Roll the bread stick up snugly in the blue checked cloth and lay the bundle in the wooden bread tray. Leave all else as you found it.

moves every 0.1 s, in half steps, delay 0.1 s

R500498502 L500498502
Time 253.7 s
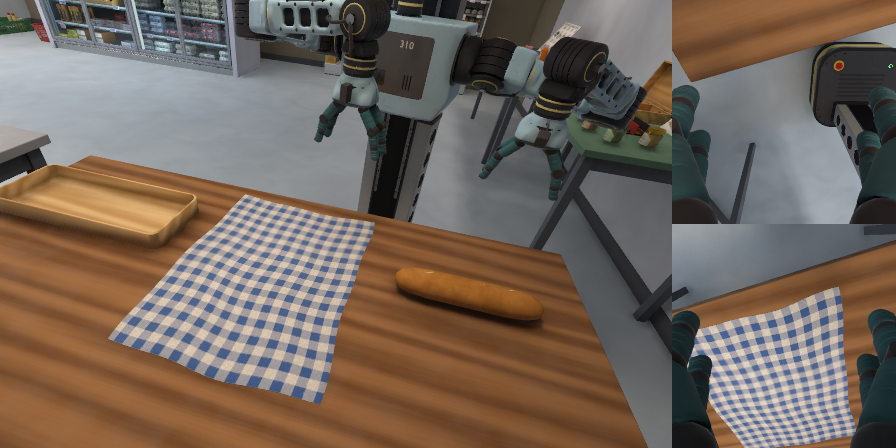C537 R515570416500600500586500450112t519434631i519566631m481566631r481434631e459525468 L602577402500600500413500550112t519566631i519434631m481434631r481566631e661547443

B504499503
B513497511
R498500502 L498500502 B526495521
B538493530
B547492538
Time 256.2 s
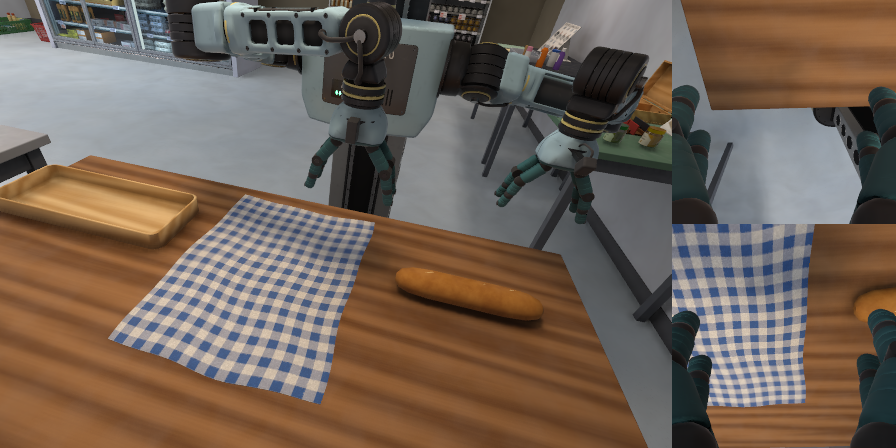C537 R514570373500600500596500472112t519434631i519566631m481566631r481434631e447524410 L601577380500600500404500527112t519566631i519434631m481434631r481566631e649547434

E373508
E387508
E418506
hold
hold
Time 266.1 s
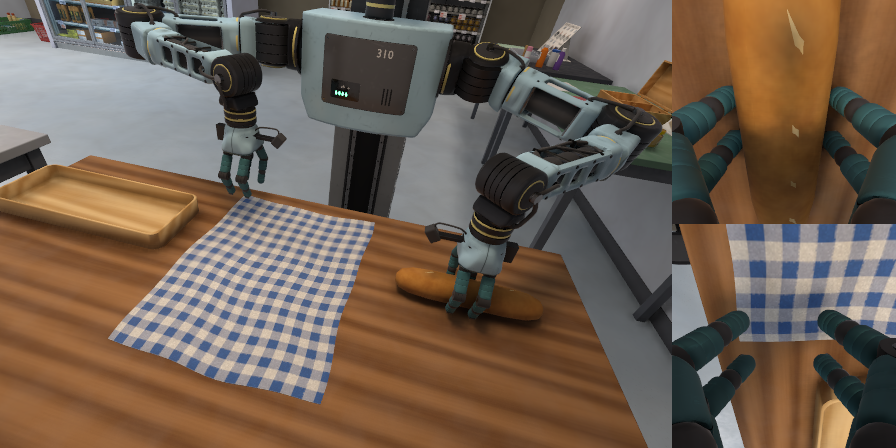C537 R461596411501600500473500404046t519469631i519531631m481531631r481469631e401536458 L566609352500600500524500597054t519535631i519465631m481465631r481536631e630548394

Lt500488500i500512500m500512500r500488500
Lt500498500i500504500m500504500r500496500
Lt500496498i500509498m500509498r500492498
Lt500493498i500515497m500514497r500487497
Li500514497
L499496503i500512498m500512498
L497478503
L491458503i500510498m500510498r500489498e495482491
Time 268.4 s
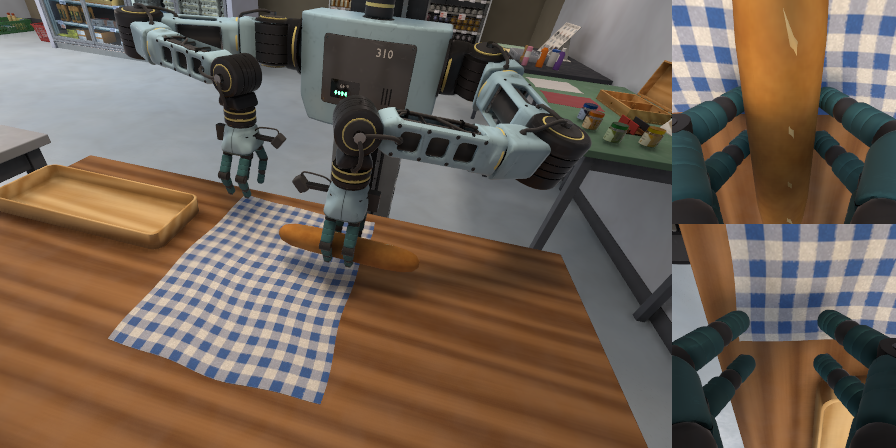C537 R461596411500600500473500404046t519469631i519531631m481531631r481469631e401536458 L510597364501600500526500597041t519529630i519472630m481472630r481529631e585550374

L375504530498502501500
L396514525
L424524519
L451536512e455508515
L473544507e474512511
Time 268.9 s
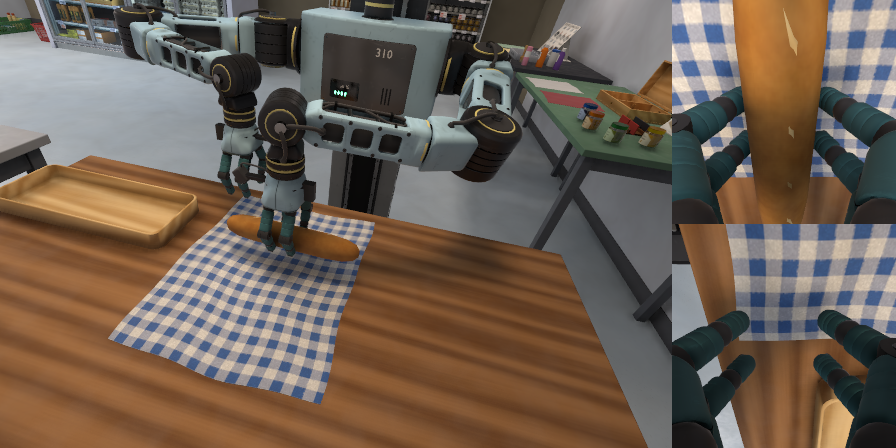C537 R460596411501600500473500404046t519469631i519531631m481531631r481469631e401536458 L486599370502600500527499596041t519529630i519472630m481472630r481529631e562550377

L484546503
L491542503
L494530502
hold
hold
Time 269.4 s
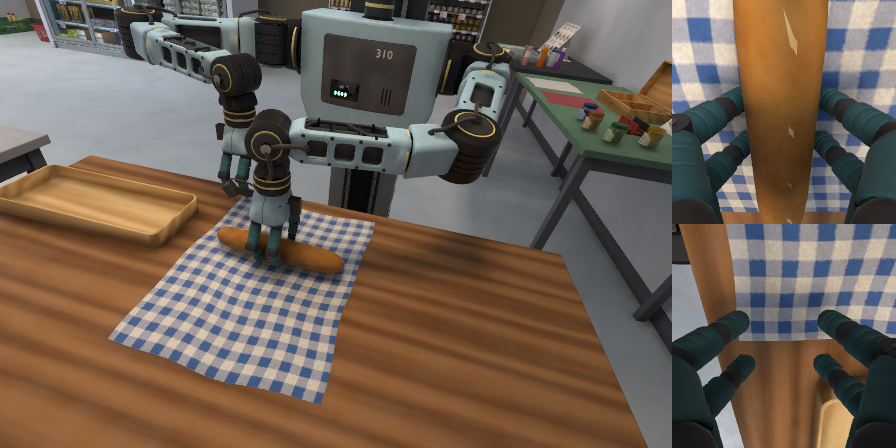C537 R461596411501600500473500404046t519469631i519531631m481531631r481469631e401536458 L482608371501600500527500596040t519529630i519473630m481473630r481528631e557553379

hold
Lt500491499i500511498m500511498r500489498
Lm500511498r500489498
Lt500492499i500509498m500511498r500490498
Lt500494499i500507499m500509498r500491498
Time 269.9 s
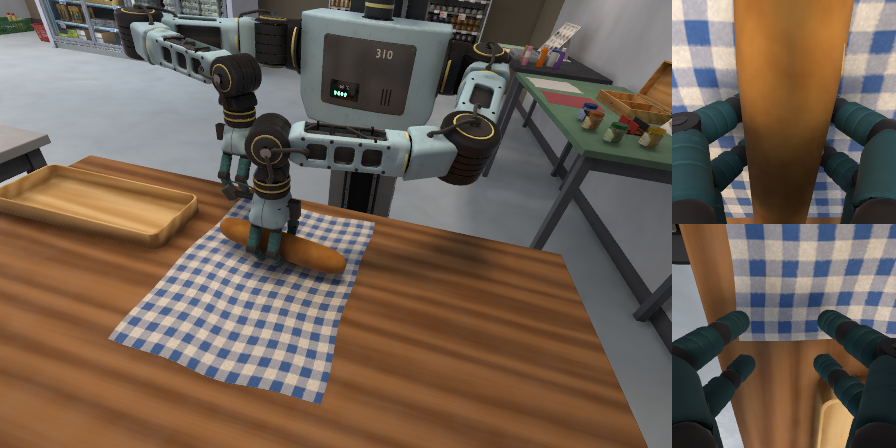C537 R461596411501600500473500404046t519469631i519531631m481531631r481469631e401536458 L482608370501600500527500596021t519520629i519483629m481482629r481519629e557553379

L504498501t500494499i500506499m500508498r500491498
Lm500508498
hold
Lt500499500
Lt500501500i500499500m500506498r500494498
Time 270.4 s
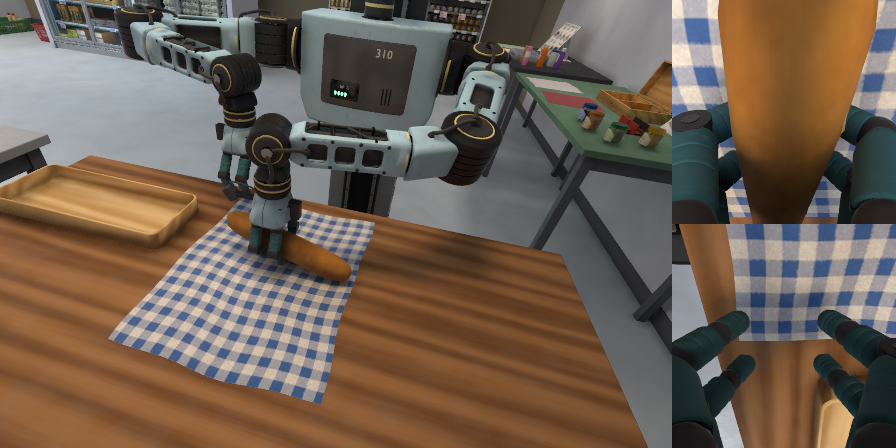C537 R461596411501600500473500404046t519469631i519531631m481531631r481469631e401536458 L482608370501600500527500596006t519513629i519491627m481485629r481516629e558553379

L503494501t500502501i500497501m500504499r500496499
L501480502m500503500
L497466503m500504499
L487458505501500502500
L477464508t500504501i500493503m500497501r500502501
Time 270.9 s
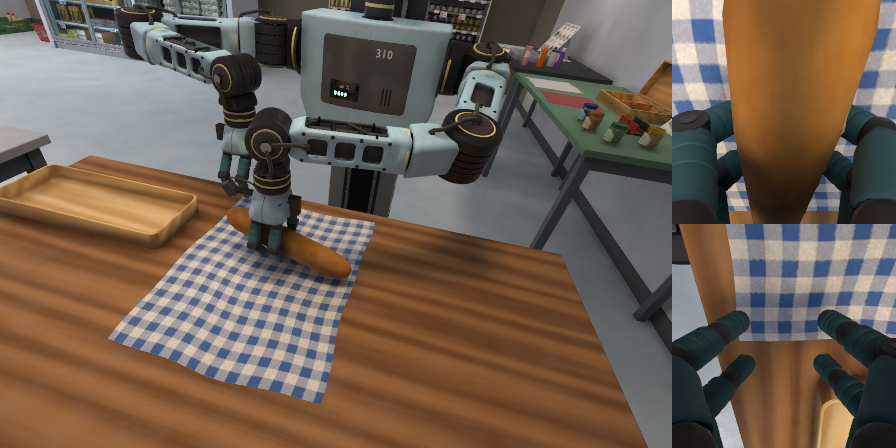C537 R461596411501600500473500404046t519469631i519531631m481531631r481469631e401536458 L481605371500600500527500596011t519515630i519488628m481484629r481516630e557551379

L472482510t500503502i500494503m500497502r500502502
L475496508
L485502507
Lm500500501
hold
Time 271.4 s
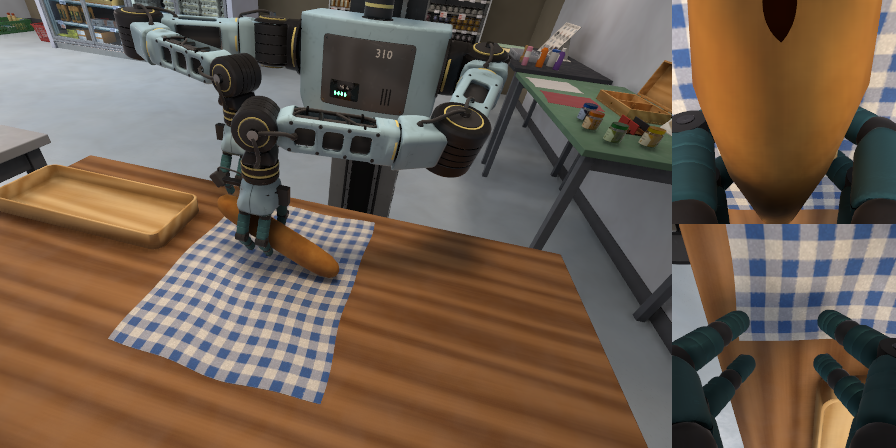C537 R461596411501600500473500404046t519469631i519531631m481531631r481469631e401536458 L477603372500600500527500596020t519518631i519483631m481480632r481519632e553551380

Lm500502500
Lr500498499
L503502501t500507499i500492500m500495499r500506499
L501512502t500519500i500480500m500480499r500521499
L501520502t500522500i500477500m500473498r500528498
L499526503t500516500m500474497r500526497
